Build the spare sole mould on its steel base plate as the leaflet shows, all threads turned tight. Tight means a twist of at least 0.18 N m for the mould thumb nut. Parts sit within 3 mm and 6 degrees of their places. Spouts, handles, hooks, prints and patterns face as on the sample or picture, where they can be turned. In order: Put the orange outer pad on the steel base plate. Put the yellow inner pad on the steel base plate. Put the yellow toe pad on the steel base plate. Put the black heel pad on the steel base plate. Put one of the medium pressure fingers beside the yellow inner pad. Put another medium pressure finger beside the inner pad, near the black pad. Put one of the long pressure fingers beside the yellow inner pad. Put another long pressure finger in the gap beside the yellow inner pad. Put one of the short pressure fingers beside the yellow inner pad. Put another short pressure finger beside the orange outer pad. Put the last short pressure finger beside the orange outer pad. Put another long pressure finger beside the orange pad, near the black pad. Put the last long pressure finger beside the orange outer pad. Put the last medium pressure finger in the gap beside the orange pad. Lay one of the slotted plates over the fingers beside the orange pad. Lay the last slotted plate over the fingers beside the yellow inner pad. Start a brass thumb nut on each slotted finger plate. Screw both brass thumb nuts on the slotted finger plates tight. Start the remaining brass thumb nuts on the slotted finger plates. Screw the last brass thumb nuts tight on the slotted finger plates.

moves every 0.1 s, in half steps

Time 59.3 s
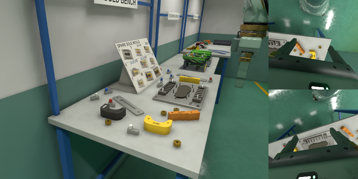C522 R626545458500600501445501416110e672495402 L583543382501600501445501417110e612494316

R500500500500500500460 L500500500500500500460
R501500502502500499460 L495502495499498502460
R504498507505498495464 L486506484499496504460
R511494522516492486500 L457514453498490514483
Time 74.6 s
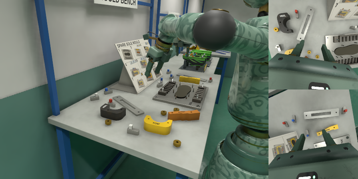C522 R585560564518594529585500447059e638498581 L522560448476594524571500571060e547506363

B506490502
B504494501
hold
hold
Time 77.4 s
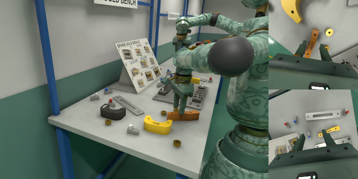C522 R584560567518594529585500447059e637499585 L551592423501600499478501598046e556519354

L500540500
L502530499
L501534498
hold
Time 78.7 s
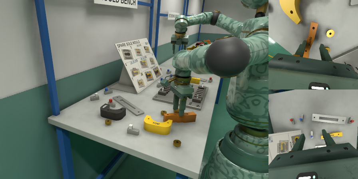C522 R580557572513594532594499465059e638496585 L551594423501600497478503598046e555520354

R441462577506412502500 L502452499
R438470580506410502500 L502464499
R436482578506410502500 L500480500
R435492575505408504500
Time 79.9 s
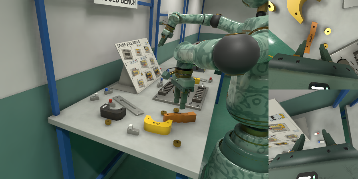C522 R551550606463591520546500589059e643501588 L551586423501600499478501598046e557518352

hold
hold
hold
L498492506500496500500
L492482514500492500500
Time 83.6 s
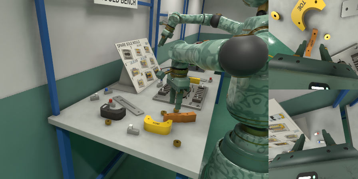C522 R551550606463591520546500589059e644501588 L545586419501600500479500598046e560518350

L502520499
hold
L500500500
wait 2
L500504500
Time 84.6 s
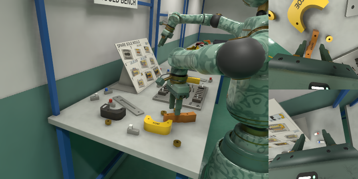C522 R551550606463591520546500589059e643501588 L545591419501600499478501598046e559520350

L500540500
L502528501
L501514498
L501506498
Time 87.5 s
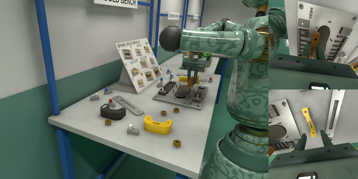C522 R605580550500600500543500590048e660509593 L580579482500600498412501548019e535518425

R510548486 L511526520
R504528495 L503526505500498500500
R501512498 L502518501
R500504500
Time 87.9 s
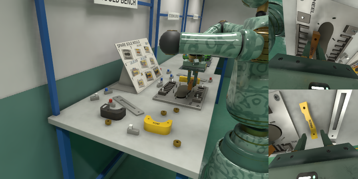C522 R606587548500600500543500590048e658512593 L581584484500600499411501545019e536522428

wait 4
R500498500
hold
R500498500
R500498500
hold
L500500500
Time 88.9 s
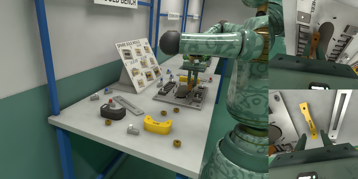C522 R606587548500600500543500590048e658512593 L581585484500600499411501545019e536522428

R500502500 L500506500
R500504500 L500514500
R500514500 L500520500
R502522501501498498500 L501522498
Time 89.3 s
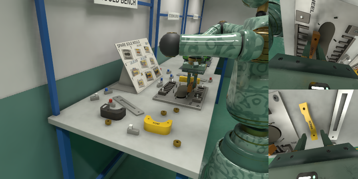C522 R605589548500600500543500590048e658512593 L581588484500600499411501546019e536523428

R502532501 L501524498
R500538500500500500500 L500524500
R501536498 L500522500
R501528498 L500520500
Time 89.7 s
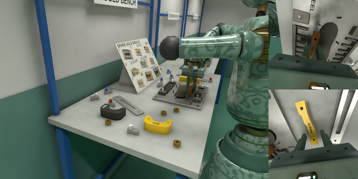C522 R605596548501600500542500591048e656516593 L581593484500600499411501546019e536527428

R501516498 L501516498
R500508500 L501510498
R500502500 L501504498
hold
L500500500
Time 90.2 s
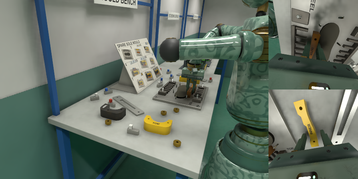C522 R605598548501600500542500591048e655517593 L581595484500600499411501546019e536528428

hold
R500500500500500500460 L500500500500500500510
R500500500500500500460
R500498500500500500466
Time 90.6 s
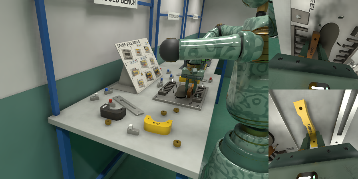C522 R605598548501600500542500591021e655517593 L581595484501600499411501546029e536528428

hold
L502498499
R502494501 L502488499
R501484498 L501474498
R499462496500502500500 L493448488499506502500
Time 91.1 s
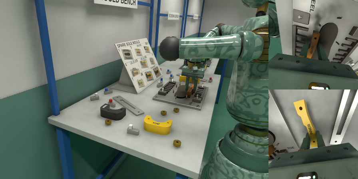C522 R605596548501600500542500591021e656517593 L581592484501600499411501546029e536527428

R496442491500506500500 L482432474500514500525
R484426477500520500500 L464442444500526500500
R468422460500534500500e454462487 L445466416500540500500
R449438438500550500500e422468480 L430486395500550500500e494460361
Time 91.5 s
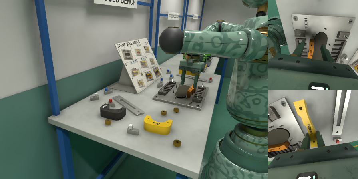C522 R601582543500600500558500582021e652510592 L572582471500600499423501564054e534518414

R438460424500562500500e400482470 L424496387500556500500
R434480417500570500500 L424500385499556502500
R432492416500572500500 L424500385498556501500
R432498416499572502500 L424500385498556501500
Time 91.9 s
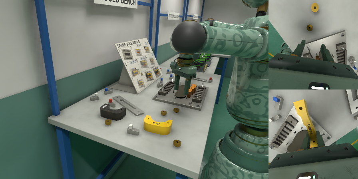C522 R587578526501600500590499544021e630509584 L556581447501600500455501589054e538512382

R430500416499572502500 L422500385498556499500
R430500416499572502500 L422500385498556501500
R432500416499572502500 L422500385499556502500
R434498419499572502500 L423502383499558502500
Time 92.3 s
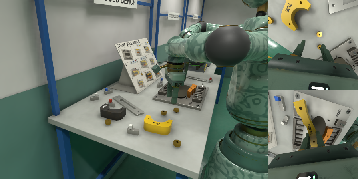C522 R572578508501600500600499493021e611514570 L541581424501600501494499600054e554514356

R436498424499568502500 L425502383498556501500
R446500435499558502500 L427500390498552501500
R458504451499544502500 L436502403498546501500
R477516473499526502500 L455512431498534501500
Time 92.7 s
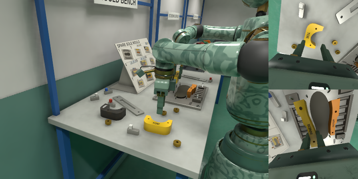C522 R562579496501600500590499457021e601518557 L527582403502600501529499596054e567519344

R490526491500512500500 L474522459498520501500
R498526499 L488526482
R499516502 L495524495
R502508501 L501514498
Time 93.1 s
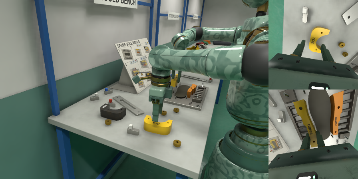C522 R561584495501600500589499454021e599521555 L525587400501600500534499594054e568520343

L500504500
hold
hold
R500498500
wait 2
L501498502
hold
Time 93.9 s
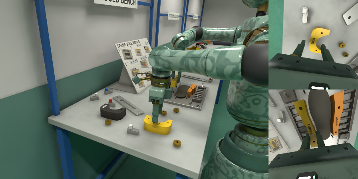C522 R561584495501600500589499454021e599521555 L525587400501600500534500594054e568520343

hold
hold
R502506501 L501502498
R502516501 L501506498
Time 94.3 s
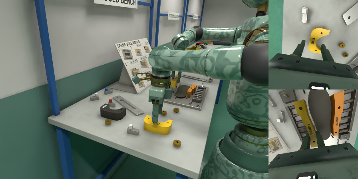C522 R561585495501600500589499454021e599521555 L525588400501600500534500594054e568520343

R502522501 L502514501
R502522501 L502522501
R502522501 L500530500
R502524501 L500536500
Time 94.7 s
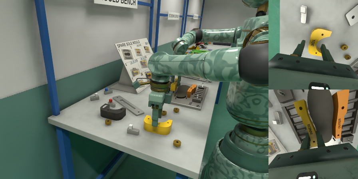C522 R561590495501600500589499454021e600525555 L525593400501600500534500594054e567520344

R500524500 L502536501
R500522500 L502528501
R502516501 L500516500
R502510501 L500508500
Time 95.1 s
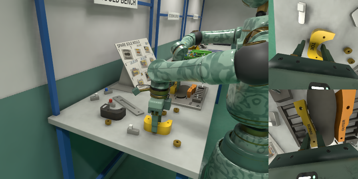C522 R561595495501600500589499454021e600528555 L525598400501600500534500594054e566521345

hold
hold
hold
R501498498500500500510 L502500499500500500460
L502500499500500500460
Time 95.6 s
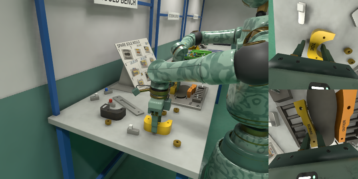C522 R561595495501600500589499454031e600528555 L525599400501600500534500594049e566521345

R502500501 L502500501500500500460
L500498500500500500490
R502498501 L500492500500500500490
R500492500 L500484500500500500490
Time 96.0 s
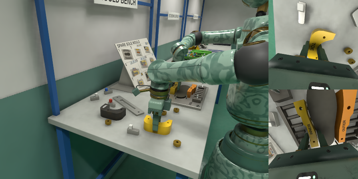C522 R561595495501600500589499454031e600528555 L525598400501600500534500594028e566521345

R502478501 L505460505500504500500
R504460501 L508428515500512500500
R510444509 L520412539500530500500
R519436522e512452524 L537420569500552500500
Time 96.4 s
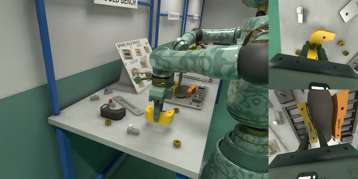C522 R562588496501600500589499454031e600524556 L526586404501600500543499590028e566520344

R532442540 L550444595500572500500e449468540
R544456556 L558470612500584500500
R556474568 L560488617500588500500
R562490576 L564498618501590498500
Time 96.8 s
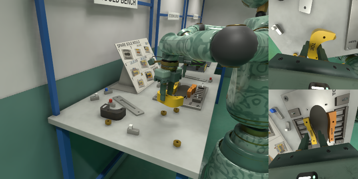C522 R570578506500600500589500454031e608516567 L537578425500600499585500553028e554513356

R563498578 L562500617502590499500
R563500578 L562500617502590499500
R564500576 L564498618502590499500
R563500578 L564498618502590499500e455474637
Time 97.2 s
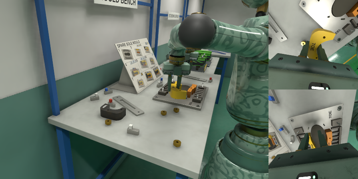C522 R583578523500600500589499454031e624516581 L549578449501600499600499491028e540507379

R565500579 L564500620502592499500
R565500579 L562500619502592501500
R563500578 L564498618500590500500
R563500578 L564498618501590498500
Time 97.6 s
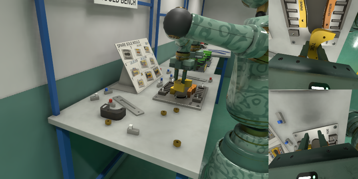C522 R596578539501600499589499454031e645516591 L562578473500600498574499433028e535503409

R563500578 L564500620502590499500
R563500578 L562500617502590499500
R564498576 L562498617502590501500
R566498577 L564498620502592501500
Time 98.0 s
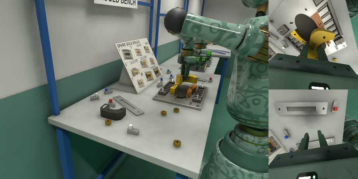C522 R608578553501600499589499454031e670517594 L572579494500600498527498404028e541502437

R564500576 L561498615501588498500
R562500576502500501500 L556498605501582498500
R554498567 L543506583502564501500
R545498554 L529516552502540501500
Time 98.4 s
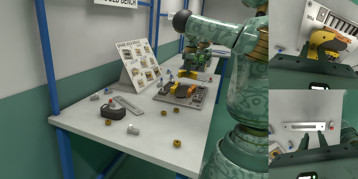C522 R622578571500600499589500455031e691519590 L585579518500600498463498407028e553503457

R531498538 L513524527502520501500
R517498521 L504526509
R506498508 L501520502
hold
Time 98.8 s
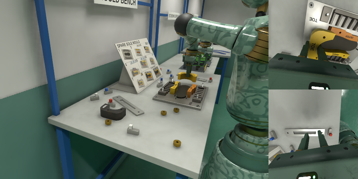C522 R626578576500600500589500455031e697520588 L587583522500600499455499411028e555506461

hold
hold
L498508499
L498516499
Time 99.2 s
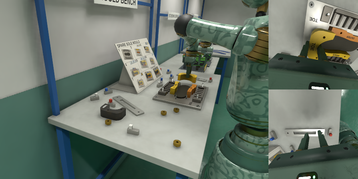C522 R626578576500600500589500454031e697520588 L587585522500600499455499411028e555506461

L499522498
L501522498
L501524498
L501524498
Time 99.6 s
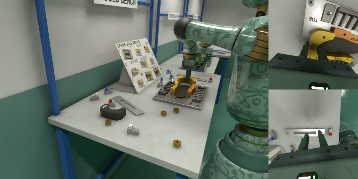C522 R626578576500600500589500454031e697520588 L586591522500600499455499411028e555510462

R502500501 L501524498
L500520500
L500516500
L500510500
